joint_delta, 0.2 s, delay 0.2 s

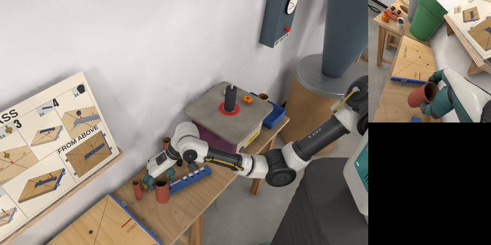R joints 31 -5 85 7 -80 -19, 592 -157 217, 1 0 -100, 93 36 1, 45, tips 15 16 124, 24 77 125, 6 77 125, -10 41 58, -21 41 52. Torso joints 453. Base. Camera 483 403 1099, 3 -70 -72, -100 -2 -2

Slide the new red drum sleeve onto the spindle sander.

R560520589482361572485t502522495i499488498m500489497r500502498l500501498 B500500500
